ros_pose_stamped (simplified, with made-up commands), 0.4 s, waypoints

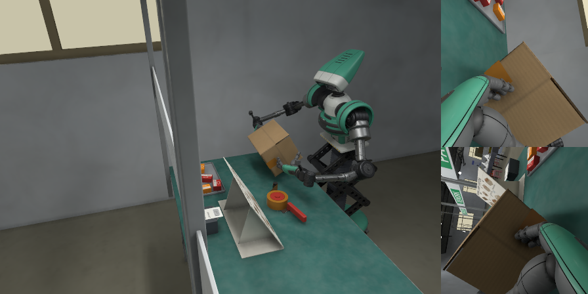R 469 -96 178, -46 86 24, 75 52 -42, 96, tips 15 -12 123, 21 106 124, 4 109 125, -12 106 122, -28 105 102. L 457 256 180, -36 -91 23, -80 42 43, 96, tips 15 12 123, 21 -106 124, 3 -111 124, -13 -107 122, -28 -103 103. Base. Camera 1067 1690 1021, -14 -88 -45, -98 18 -5
right_pose: {position: {x: 0.4687, y: -0.0955, z: 0.1776}, orientation: {x: -0.427, y: -0.448, z: -0.244, w: 0.747}}
right_gripper: {position: 0.0960}
right_thumb: {thumb_x: 0.0148, thumb_y: -0.0122, thumb_z: 0.1228}
right_index: {index_x: 0.0210, index_y: 0.1060, index_z: 0.1240}
right_middle: {middle_x: 0.0044, middle_y: 0.1088, middle_z: 0.1249}
right_ring: {ring_x: -0.0125, ring_y: 0.1064, ring_z: 0.1217}
right_little: {little_x: -0.0283, little_y: 0.1049, little_z: 0.1019}
left_pose: {position: {x: 0.4574, y: 0.2564, z: 0.1802}, orientation: {x: 0.456, y: -0.421, z: 0.285, w: 0.731}}
left_gripper: {position: 0.0960}
left_thumb: {thumb_x: 0.0151, thumb_y: 0.0122, thumb_z: 0.1230}
left_index: {index_x: 0.0214, index_y: -0.1063, index_z: 0.1238}
left_middle: {middle_x: 0.0033, middle_y: -0.1107, middle_z: 0.1242}
left_ring: {ring_x: -0.0128, ring_y: -0.1070, ring_z: 0.1220}
left_little: {little_x: -0.0283, little_y: -0.1035, little_z: 0.1028}
base: {forward: 0.0000, left: 0.0000, turn_left: 0.000}

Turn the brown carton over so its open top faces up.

right_pose: {position: {x: 0.4757, y: -0.0898, z: 0.1720}, orientation: {x: -0.472, y: -0.250, z: -0.116, w: 0.837}}
right_thumb: {thumb_x: 0.0149, thumb_y: -0.0118, thumb_z: 0.1226}
right_index: {index_x: 0.0209, index_y: 0.1062, index_z: 0.1245}
right_middle: {middle_x: 0.0042, middle_y: 0.1134, middle_z: 0.1248}
right_little: {little_x: -0.0282, little_y: 0.1050, little_z: 0.1020}
left_pose: {position: {x: 0.4646, y: 0.2523, z: 0.1732}, orientation: {x: 0.490, y: -0.218, z: 0.163, w: 0.828}}
left_thumb: {thumb_x: 0.0151, thumb_y: 0.0127, thumb_z: 0.1228}
left_index: {index_x: 0.0215, index_y: -0.1063, index_z: 0.1236}
left_middle: {middle_x: 0.0046, middle_y: -0.1126, middle_z: 0.1251}
left_little: {little_x: -0.0284, little_y: -0.1045, little_z: 0.1025}
